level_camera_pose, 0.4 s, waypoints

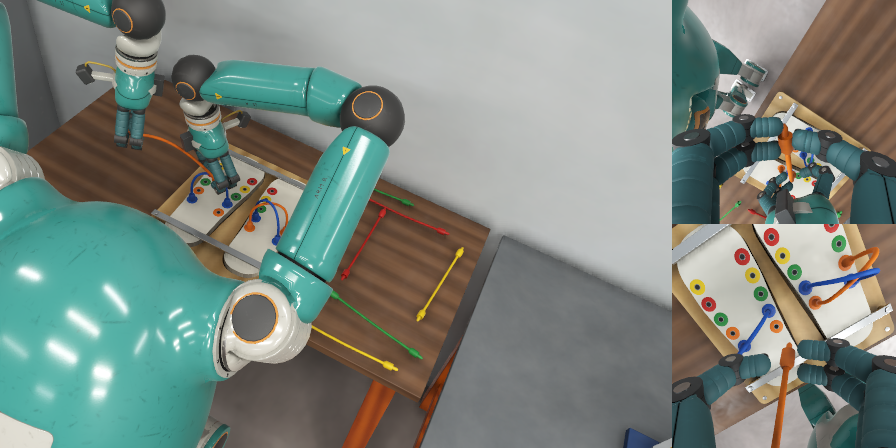R -101 835 780, 14 99 2, 58 -7 -81, 21, tips 0 -20 129, 12 19 131, -12 18 131. L -235 717 745, -14 99 -4, -7 3 100, 6, tips 0 14 130, 12 -9 129, -12 -9 130. Base. Camera 1752, 12 76 64, 99 -15 0
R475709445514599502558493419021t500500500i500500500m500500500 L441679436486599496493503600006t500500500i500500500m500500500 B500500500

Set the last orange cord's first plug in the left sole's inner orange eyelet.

R475710445514599502558493419009t500505500i500492500m500492500 L441679436486599496493503600000t500493496i500505498m500505498
